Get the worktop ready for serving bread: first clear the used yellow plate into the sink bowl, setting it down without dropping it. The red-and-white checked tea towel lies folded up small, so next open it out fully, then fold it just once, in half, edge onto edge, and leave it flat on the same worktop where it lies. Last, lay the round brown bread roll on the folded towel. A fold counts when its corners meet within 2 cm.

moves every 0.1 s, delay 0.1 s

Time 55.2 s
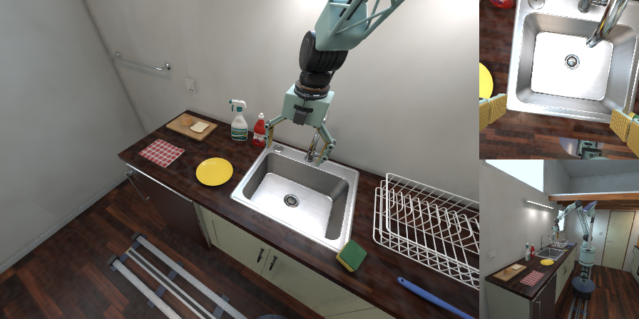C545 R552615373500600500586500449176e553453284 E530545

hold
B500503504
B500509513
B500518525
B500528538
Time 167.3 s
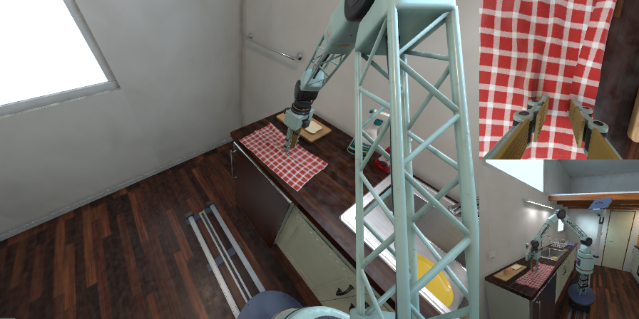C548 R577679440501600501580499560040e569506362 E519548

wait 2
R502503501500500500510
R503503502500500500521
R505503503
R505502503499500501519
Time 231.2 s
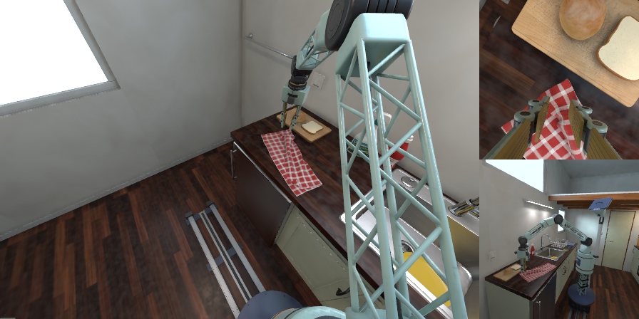C548 R576666473501600500585500447038e568521372 E519548

R500500500
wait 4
R500499500
hold
hold
hold
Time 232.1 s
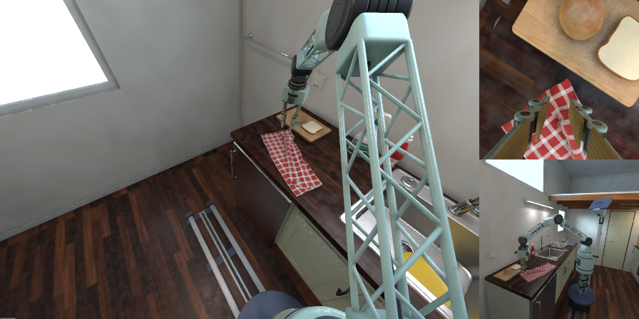C548 R576666473500600500585500447038e568521371 E519548

R495509504
R492518508500501500500
R492527508
R495527505500501500500
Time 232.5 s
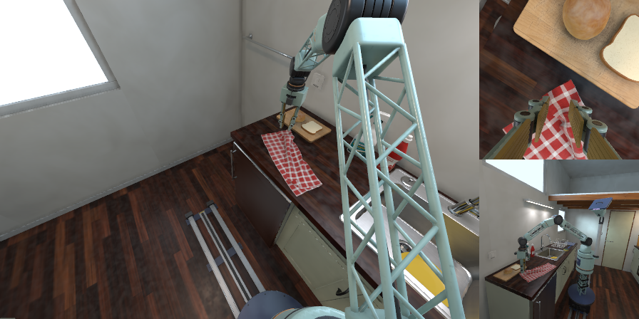C548 R574671475500600500585499447038e566527374 E519548

R498522502
R500516501
R500507500
hold
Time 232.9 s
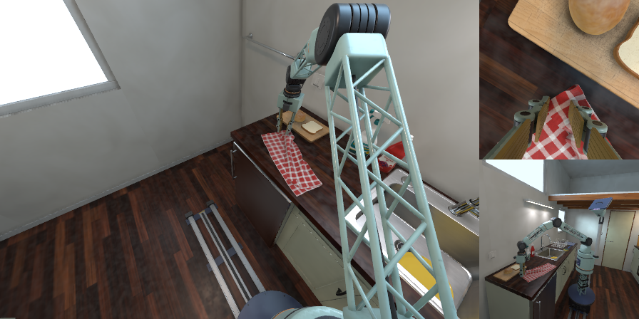C548 R573679476500600499584499446038e566531377 E519548

R500503500
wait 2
R500503500500500500492
hold
R500503500500500501492
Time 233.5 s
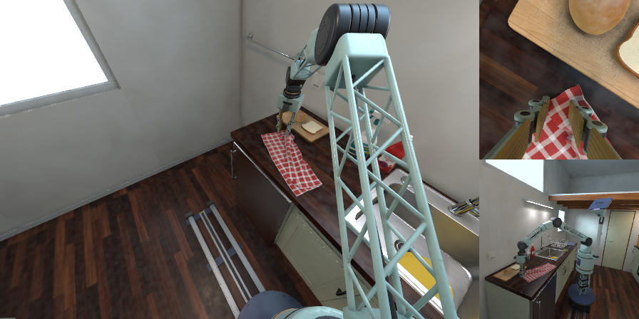C548 R573679476501600500584499446038e566531377 E519548

hold
hold
hold
R500503500500500500490
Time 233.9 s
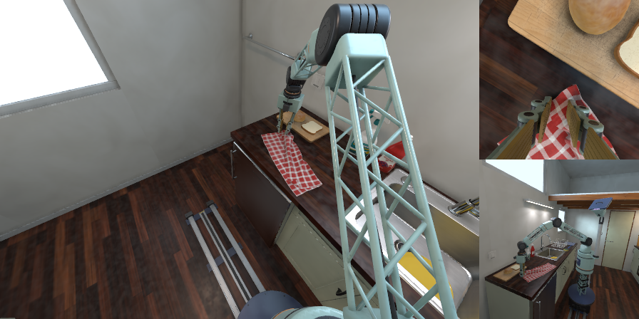C548 R573679476500600500584500446030e566531377 E519548

R500503500500500500490
hold
hold
R500503500500500500493
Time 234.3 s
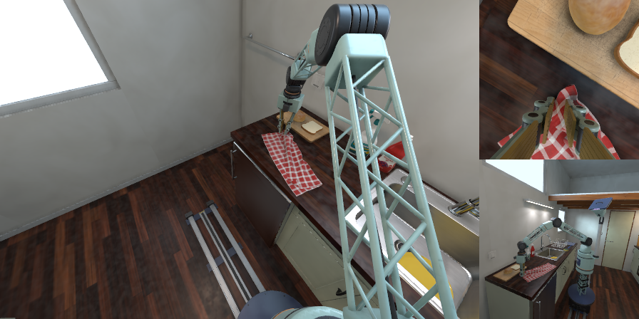C548 R573679476500600500584500446021e566531377 E519548

hold
hold
hold
R500503500500500500493
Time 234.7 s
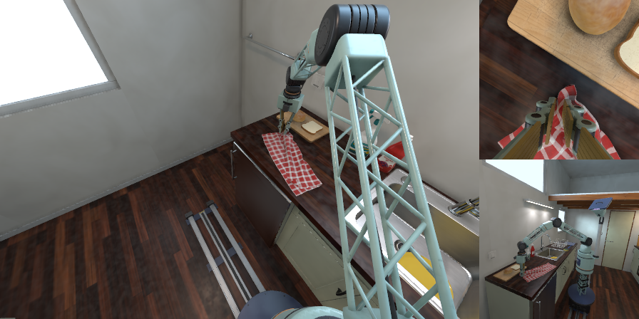C548 R573679476500600500584500446014e566531377 E519548

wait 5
R500503499
hold
R500503500500500500495
hold
hold
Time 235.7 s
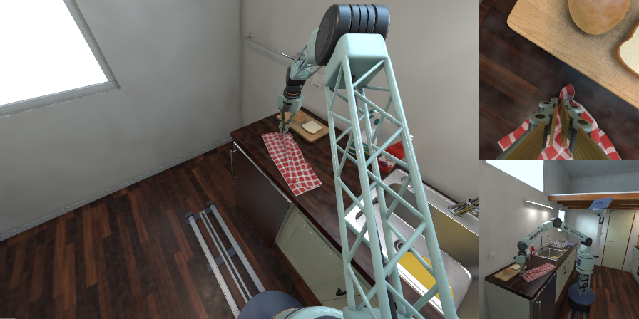C548 R573680476501600500584500446006e566531377 E519548

hold
hold
hold
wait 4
R500491499
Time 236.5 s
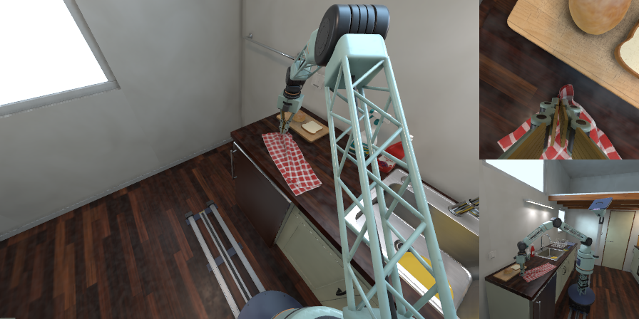C548 R573680476500600500584500446002e566531377 E519548

R501478498500499500500
R501467497
R502465497
R501464494499499501500
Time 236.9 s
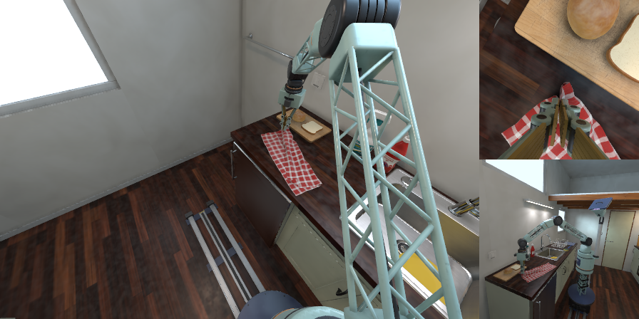C548 R573670475501600501585500447002e566526374 E519548

R499464491
R491469487499500500500
R482479487
R474498488
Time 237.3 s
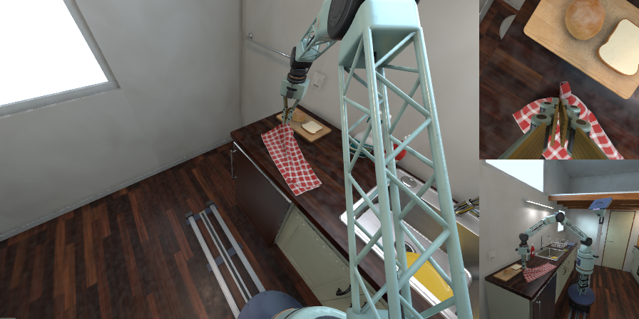C548 R570655470500600501585501447002e564513367 E519548

R470514492
R471525494
R475525495
R480523495
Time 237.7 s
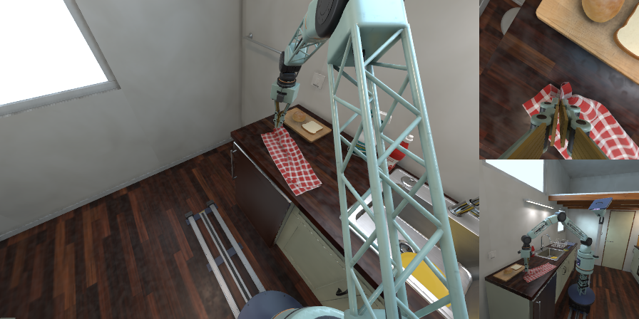C548 R559662467501600499585499447002e558514367 E519548

R484519496
R491511498
hold
hold
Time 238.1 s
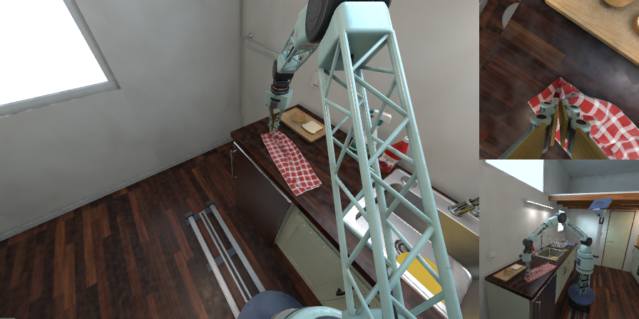C548 R553669466501600500585499447002e555517369 E519548

hold
hold
R502490507500502500500
R505480514500504500500
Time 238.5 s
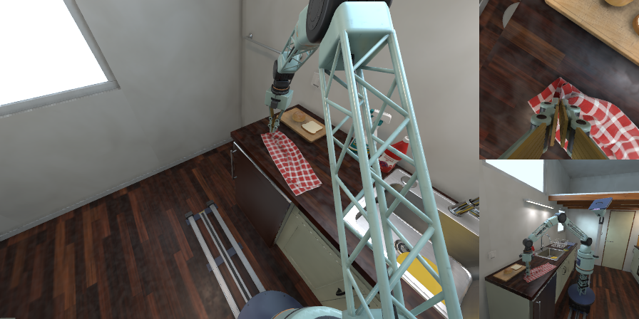C548 R554667467500600500584500446002e555516369 E519548

R506474519500505500500
R504478520500505500500
R496488521500504500500
R488501520
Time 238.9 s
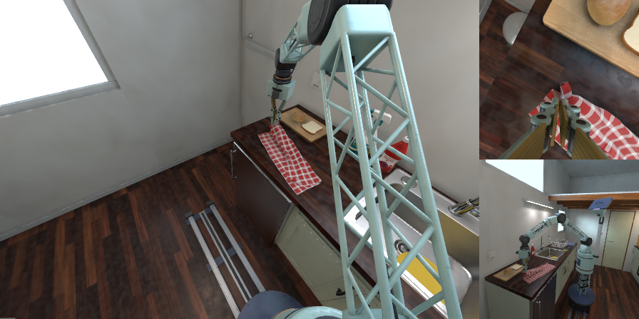C548 R555658474500600500581500441002e556518370 E519548

R482513514
R480519507
R481520503
R485518500
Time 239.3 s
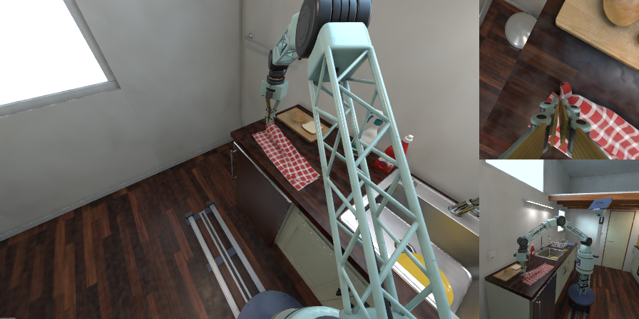C548 R548664479501600499580499441002e552525374 E519548

R491511499
hold
R500499500
hold
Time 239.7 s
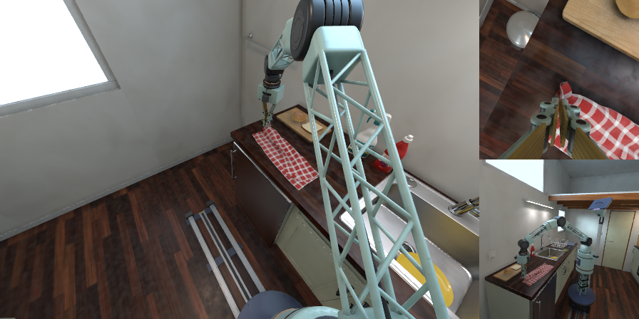C548 R545667479500600500581500441002e550527375 E519548

hold
R500500500500501500500
hold
R496498497500497502500
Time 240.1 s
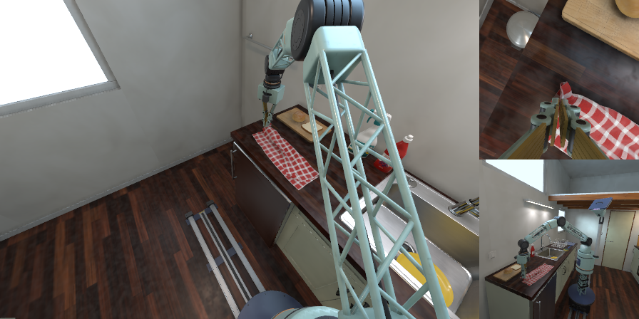C548 R545668479500600500580500440002e550527375 E519548

R489495492501492505500
R484494488502489507500
R482497486503487509500
R483504486502487510500
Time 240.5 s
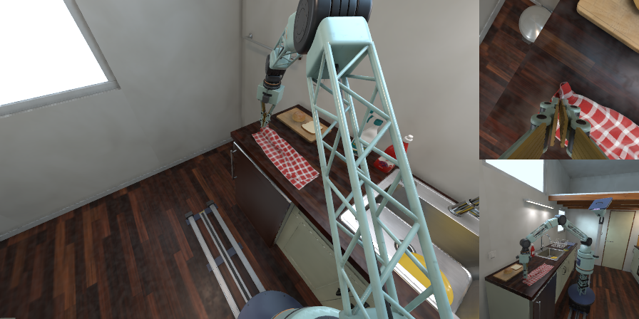C548 R540666475494600502587507451002e550523373 E519548

R485512487502490511500
R488517489503492510500
R492518491503494508500
R497517494503496505500
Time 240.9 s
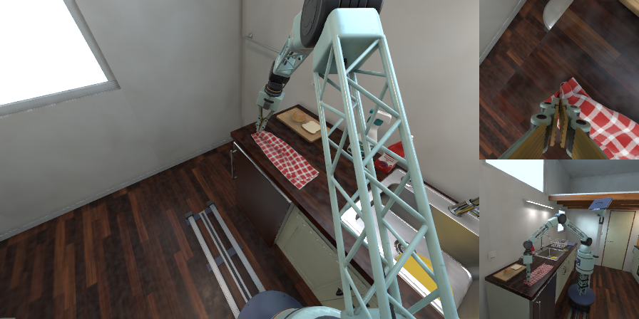C548 R533672470479598505591521465002e553519371 E519548

R501517497502498503500
R502512499501500501500
hold
R500501500
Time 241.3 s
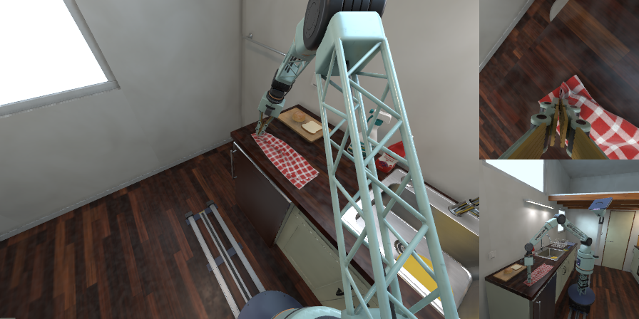C548 R534677469477597507591524467002e555521371 E519548

hold
hold
hold
R505489501499500497500
R509477502499500494500
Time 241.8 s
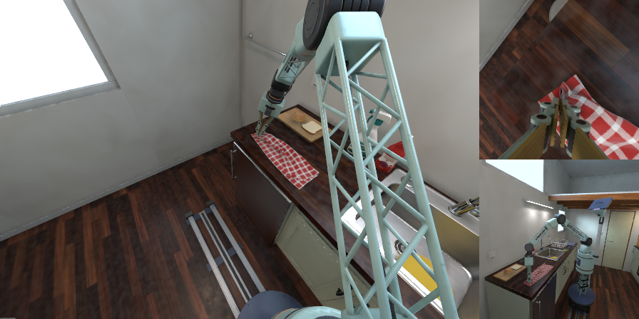C548 R534677469477597507591523467002e554520371 E519548

R513468502498500491500
R514468502497500490500
R516468503496500491500
R518467504497500492500
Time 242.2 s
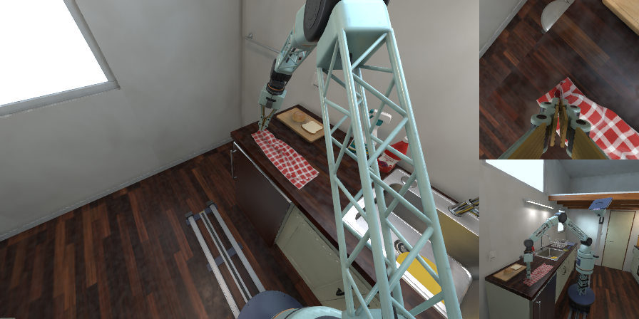C548 R539666470487599505593514466002e553515368 E519548

R520469504498499493500
R521470503498499494500
R523472504498500495500
R524474506499500496500
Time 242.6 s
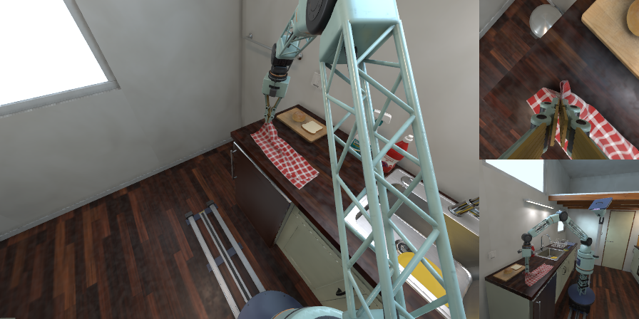C548 R548651471497600501594504467002e554511366 E519548

R526480508499500497500
R527485509
R525491509
R521493507
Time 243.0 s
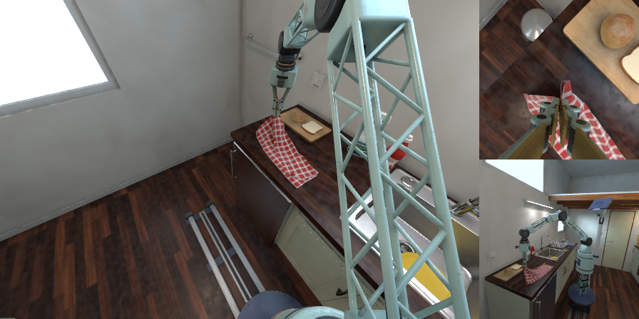C548 R559642474500600500594500466002e559512366 E519548

R512496505
R504499501
hold
hold
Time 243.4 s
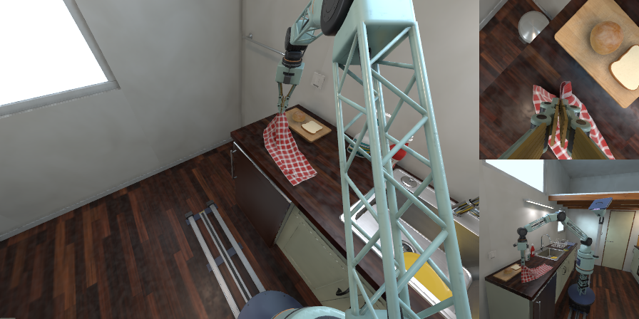C548 R563641476500600500594500466002e560512366 E519548

hold
hold
hold
R488499499
R476497497
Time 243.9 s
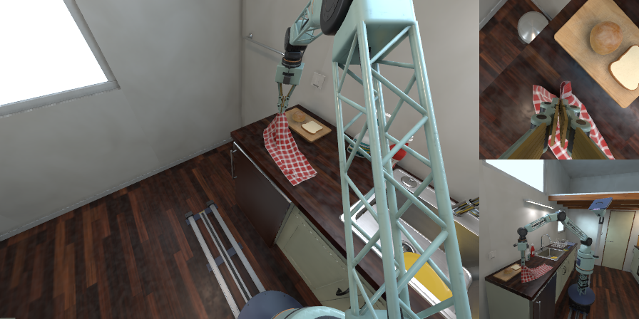C548 R563641476500600500594500466002e560512366 E519548

R468495495
R466495495
R465497495
R466499495
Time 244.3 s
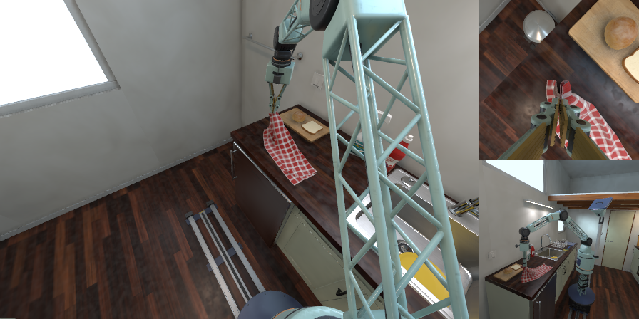C548 R549639474501600500594500466002e553510365 E519548

R467501495
R469503495
R472504495
R477503496
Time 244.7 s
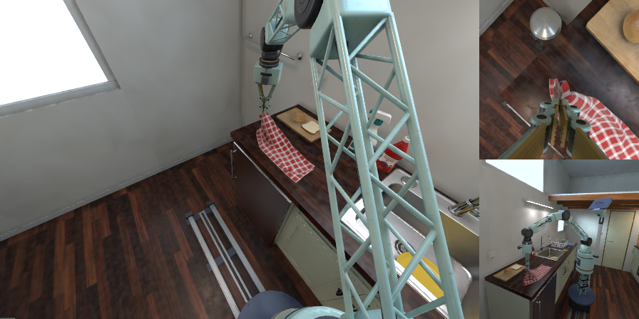C548 R536640472501600500594499466002e546509364 E519548

R486501498
R495500499
hold
hold
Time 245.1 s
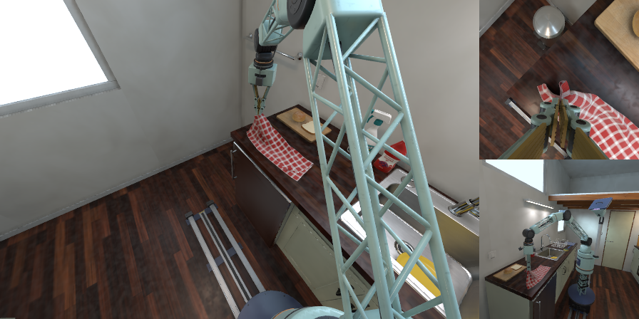C548 R531641471500600500594500466002e542509363 E519548

hold
hold
hold
R504508508500499500500
R509517517500498500500
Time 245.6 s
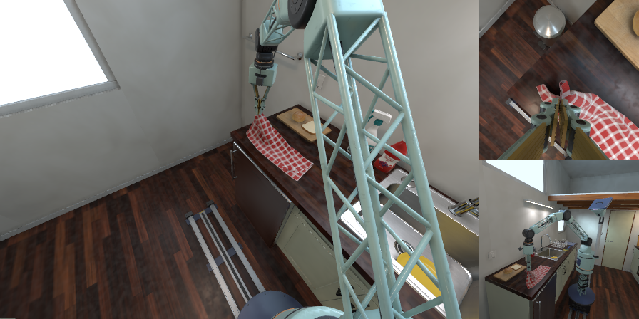C548 R531641472500600500594500467002e543510365 E519548

R512524522500497500500
R513525523500496500500
R512525521501496500500
R511528519502496500500
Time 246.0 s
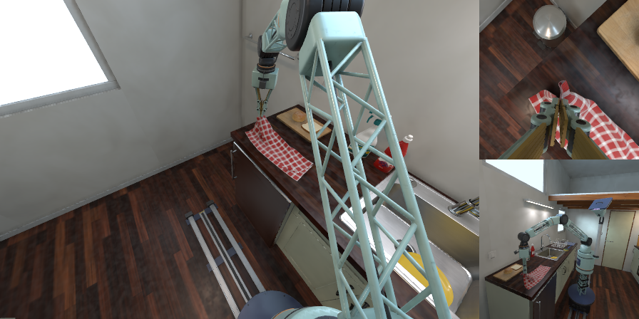C548 R536652481500600498596500472002e545524373 E519548

R508528516502496500500
R506528514502496500500
R504529512501496500500
R503527508501497500500
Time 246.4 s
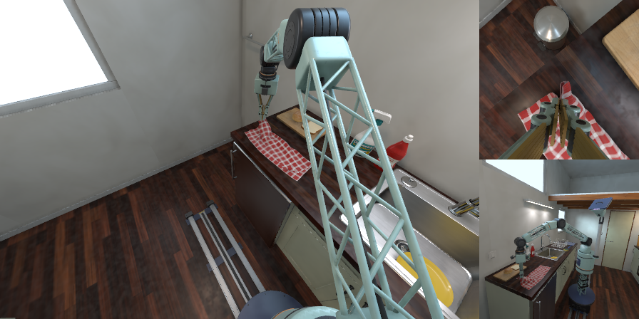C548 R539662487500600499597500477002e547533377 E519548

R501525506502498499500
R499524504502498499500
R498523502501498500500
R499521502
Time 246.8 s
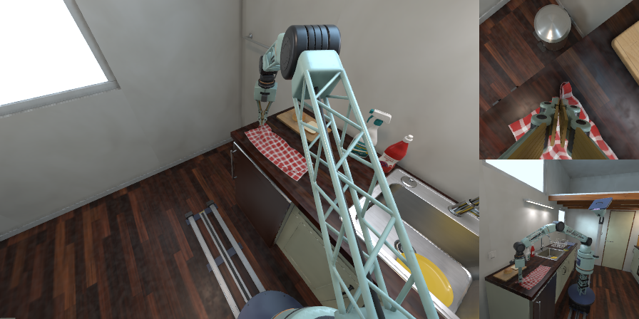C548 R539673489500600500598500480002e547541381 E519548

R499511501
hold
R500500500
hold
